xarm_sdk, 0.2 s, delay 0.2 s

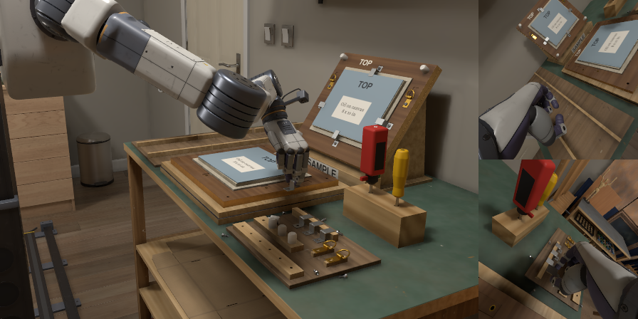R 507 -301 103, 0 0 -100, 5 -100 0, 5, tips 15 33 124, 16 62 126, 7 44 69, -10 41 61, -22 40 55. L 451 322 203, 0 0 -100, -90 43 0, 5, tips 18 -33 106, 18 -61 108, 6 -43 74, -10 -40 66, -22 -39 60. Base. Camera -100 -1201 493, 44 85 -30, 89 -46 0
right.set_servo_cartesian([507.4, -300.7, 102.6, -179.8, 0.1, 2.9])
right.set_gripper_position(46)
right.move_thumb(15.3, 32.5, 124.0)
right.move_index(15.7, 61.8, 125.7)
right.move_middle(6.7, 43.6, 68.8)
right.move_ring(-9.8, 41.0, 60.9)
right.move_little(-21.6, 40.4, 54.9)
left.set_servo_cartesian([451.0, 321.5, 202.8, 179.9, -0.2, -115.8])
left.set_gripper_position(43)
left.move_thumb(17.8, -32.6, 106.2)
left.move_index(17.9, -61.4, 107.6)
left.move_middle(6.5, -43.4, 74.5)
left.move_ring(-9.9, -40.2, 66.0)
left.move_little(-21.5, -39.5, 59.6)
base.move(0.0, 0.0, 0.0)

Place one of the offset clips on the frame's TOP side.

right.set_servo_cartesian([530.9, -259.5, 111.7, -177.7, 0.5, 32.6])
right.set_gripper_position(0)
right.move_thumb(15.9, 36.9, 122.9)
right.move_index(16.3, 57.2, 124.6)
right.move_middle(6.6, 43.5, 68.9)
right.move_ring(-9.9, 40.7, 61.0)
right.move_little(-21.3, 40.4, 54.8)
left.set_servo_cartesian([451.1, 321.5, 203.0, 179.9, -0.1, -115.8])
left.set_gripper_position(46)
left.move_thumb(17.7, -32.5, 106.2)
left.move_index(17.8, -60.9, 107.4)
left.move_middle(6.4, -44.1, 74.3)
left.move_ring(-9.9, -40.0, 66.3)
left.move_little(-21.3, -39.5, 59.7)
base.move(0.0, 0.2, 0.0)
